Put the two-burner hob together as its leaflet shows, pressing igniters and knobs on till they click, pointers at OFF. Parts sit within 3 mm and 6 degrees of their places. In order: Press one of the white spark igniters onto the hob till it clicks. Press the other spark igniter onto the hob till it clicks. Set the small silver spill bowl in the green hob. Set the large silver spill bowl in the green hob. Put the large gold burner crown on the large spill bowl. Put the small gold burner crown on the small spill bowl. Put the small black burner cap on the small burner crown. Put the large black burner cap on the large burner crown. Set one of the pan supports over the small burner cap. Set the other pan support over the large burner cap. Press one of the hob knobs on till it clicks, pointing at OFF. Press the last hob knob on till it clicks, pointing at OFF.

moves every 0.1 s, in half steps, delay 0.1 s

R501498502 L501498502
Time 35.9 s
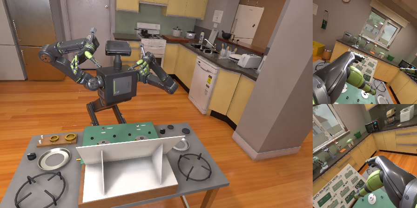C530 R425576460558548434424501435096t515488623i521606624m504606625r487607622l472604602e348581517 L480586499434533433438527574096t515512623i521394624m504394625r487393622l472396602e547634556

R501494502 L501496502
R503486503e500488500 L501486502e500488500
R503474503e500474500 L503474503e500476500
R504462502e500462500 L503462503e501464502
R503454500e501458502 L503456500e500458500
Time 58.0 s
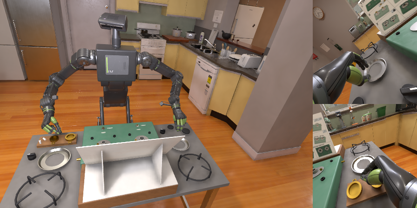C530 R376679453573564476472496404000t515542625i516553626m506544568r491541562l479540555e328644561 L559677484511591459477542588022t515471625i523435626m506435625r490460566l479461560e562628598

R437504506503508500500t500485500i499514500m500500505
R421506509503508500500i499511500m500500502r500500502l500500502
R412508511502510499500m500500501
R411508510503512497500i499502500m500500501r499500502l500500502
R418506509504510499500
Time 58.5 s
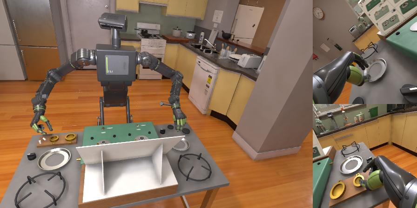C530 R357680455571564471464498407014t515526624i515567625m506544574r491540565l478540558e323637565 L559677484511591459477542588022t515471625i523435626m506435625r490460566l479461560e562628598

R430504507503508500500r500500501l500499501
R449504504501506502500
R469502503500504500500
hold
hold
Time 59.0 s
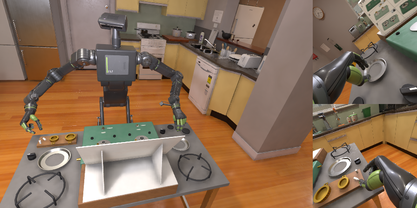C530 R342681457570564468459500409015t515526624i515568626m506544574r490540566l478539560e324638568 L559677484511591459477542588022t515471625i523435626m506435625r490460566l479461560e562628598

hold
R500500500
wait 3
R505498496503508500500
R508500494503518500500
R512498492500524500500
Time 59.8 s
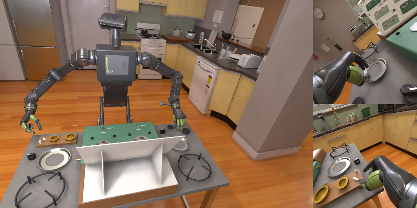C530 R342682456569564467456500410015t515526624i515568626m506544574r490540566l478539560e323637568 L559677484511591459477542588022t515471625i523435626m506435625r490460566l479461560e562628598

R516498491499528498500e529534515
R518496490499532498500
R515498487500534500500
R514498486501534502500
R515500487501534502500
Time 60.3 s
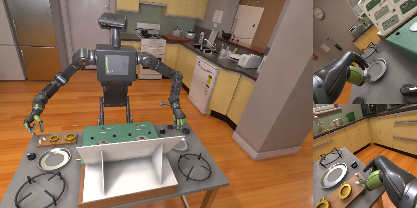C530 R346681453558564450434500425015t515526624i515568626m506544574r490540566l478539560e335649572 L559677484511591459477542588022t515471625i523435626m506435625r490460566l479461560e562628598

R512500490500528500500
R508500494500522500500
R503498495500512500500
R502500499
hold
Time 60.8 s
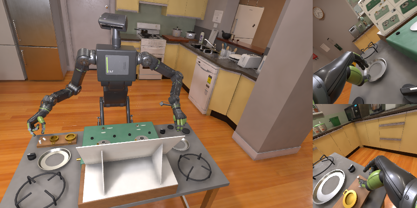C530 R348681450545564438419500442015t515526624i515568626m506544574r490540566l478539560e355663569 L559677484511591459477542588022t515471625i523435626m506435625r490460566l479461560e562628598

hold
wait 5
R497500500
hold
hold
R500500500
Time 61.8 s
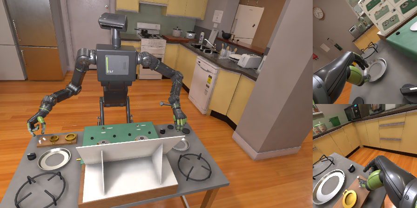C530 R348681450545564438419500442015t515526624i515568626m506544574r490540566l478539560e355663569 L559677484511591459477542588022t515471625i523435626m506435625r490460566l479461560e562628598

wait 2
R504508492
R507518484t500503500i500497500
R509524482t500504499i500495499m500500499
R509522482t500502500i500498500m499500500
R508522485t500503499i500497499m499500500
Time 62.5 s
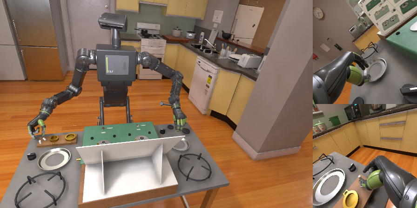C530 R350686447545564438419501442010t515529624i515564625m506543574r490540566l478539560e357664567 L559677484511591459477542588022t515471625i523435626m506435625r490460566l479461560e562628598

R510518487t500500501i500501500m500500501
R507518489
R505518490
R505510493
hold
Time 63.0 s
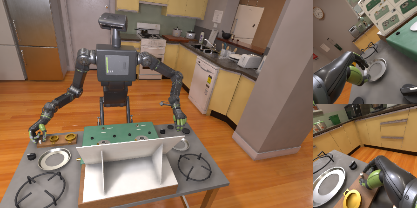C530 R352691444545564438419500442010t515529625i515565625m506543575r490540566l478539560e360666564 L559677484511591459477542588022t515471625i523435626m506435625r490460566l479461560e562628598

Rt500500499
Rt499505499i500498500
Rt499506499i500496500
Rt499504500
Rt500503500i501496500
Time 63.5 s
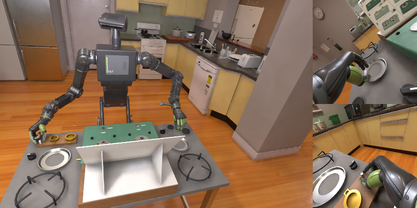C530 R352691444545564438419500442004t515534624i515563625m506543575r490540566l478539560e360666563 L559677484511591459477542588022t515471625i523435626m506435625r490460566l479461560e562628598

Rt500503500i501496500
Rt500503500i500496500
Rt500503500i500495500
Rt500501499i500498499
Rt500505498i501495498m500500497r500500498l501500498
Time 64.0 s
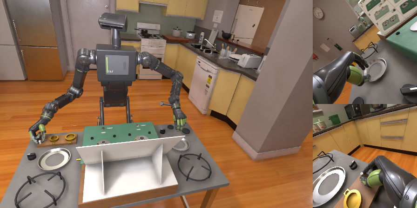C530 R352691444545564438419500442000t515536625i516558626m506543575r490540566l478539560e360666563 L559677484511591459477542588022t515471625i523435626m506435625r490460566l479461560e562628598

Rt500504499i501497499r500500497
Ri500497499m500500497l501500497
Ri500496499m500500497r500500497
Rm500500497r500501498l500501498
hold
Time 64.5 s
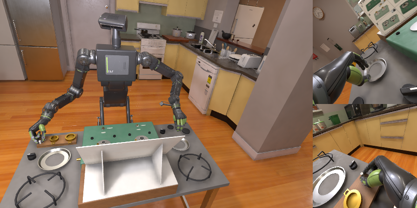C530 R352691444545564438419500442000t515536624i516558625m506544570r490540562l479539556e360666563 L559677484511591459477542588022t515471625i523435626m506435625r490460566l479461560e562628598

hold
hold
R500484500
R500468500
R503460500498500501500
R511460501498496501500e489496499
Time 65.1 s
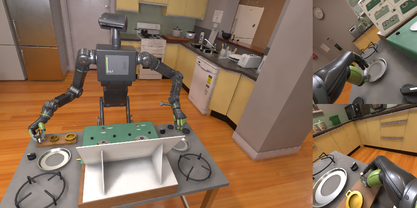C530 R352686444545564438419500442000t515536624i516558625m506544569r490541561l479540555e360666563 L559677484511591459477542588022t515471625i523435626m506435625r490460566l479461560e562628598

R540468500500488500500e484494500
R571476500500478500500
R589478500499472498500
R599480503500470497500
R602480503500470500500
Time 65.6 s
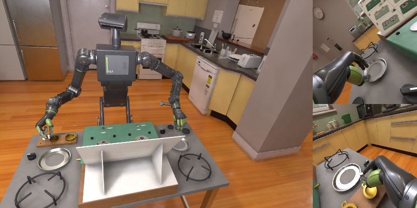C530 R369679444555564446430500429000t515536624i516558625m506544569r490541561l479540555e357665563 L559677484511591459477542588022t515471625i523435626m506435625r490460566l479461560e562628598

R602480500500468500500
R602482500499468498500t500505499m500500499r499500499
R602484500499468498500t500506498i501495498l500500499
R602486500500468500500t500507498i501494498m500500498r500501498
R602488500500468500500m500500498l500501498
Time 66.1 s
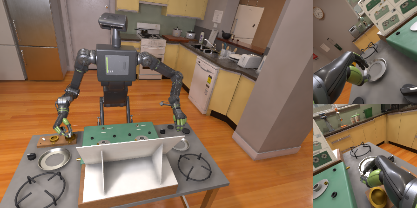C530 R398675445568564464453500412000t515537624i516557625m506544568r490541561l478540555e357665556 L559677484511591459477542588022t515471625i523435626m506435625r490460566l479461560e562628598

R603492502499470498500m500500498r500501498
R603494502500470497500t501506498
R603494502500470497500
R602492500500468500500
R602492500500468500500
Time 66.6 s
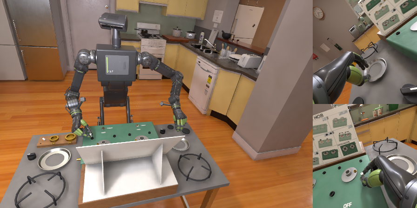C530 R427673446576563485480500402000t515537624i516558625m506544566r490542558l478541553e361666544 L559677484511591459477542588022t515471625i523435626m506435625r490460566l479461560e562628598

R602492500499470498500
R603492502499470498500m500500499
R603488502499470498500
R603488502500470500500
R605486500500470500500
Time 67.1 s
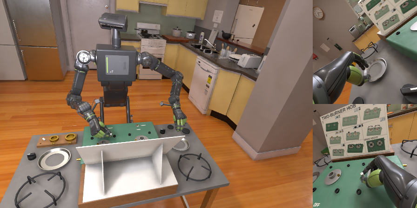C530 R456671447578563507510499400000t515537624i516558625m507544565r490542558l478541553e371665528 L559678484511591459477542588022t515471625i523435626m506435625r490460566l479461560e562628598

R605486500499470498500
R603484502500470497500e547468432
R596486502500472497500e537458427
R581490500499476498500e530454430
R552504500499484498500e516464450
